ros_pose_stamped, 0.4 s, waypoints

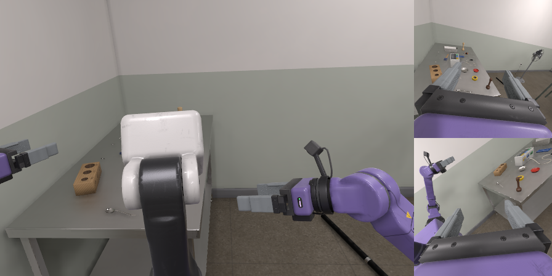R 290 -159 342, 53 80 -29, 76 -60 -26, 94. L 460 342 424, 87 -49 -7, -49 -87 4, 94. Base. Camera -186 -28 677, 92 -7 -38, -9 -99 -4
right_pose: {position: {x: 0.2896, y: -0.1592, z: 0.3424}, orientation: {x: -0.753, y: -0.280, z: -0.482, w: 0.350}}
right_gripper: {position: 0.0940}
left_pose: {position: {x: 0.4597, y: 0.3422, z: 0.4241}, orientation: {x: 0.711, y: -0.171, z: 0.656, w: 0.187}}
left_gripper: {position: 0.0940}
base: {forward: 0.0000, left: 0.0000, turn_left: 0.000}

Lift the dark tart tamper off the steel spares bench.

right_pose: {position: {x: 0.3532, y: -0.1315, z: 0.3030}, orientation: {x: -0.776, y: -0.275, z: -0.474, w: 0.313}}
right_gripper: {position: 0.0828}
left_pose: {position: {x: 0.4597, y: 0.3418, z: 0.4240}, orientation: {x: 0.711, y: -0.171, z: 0.656, w: 0.187}}
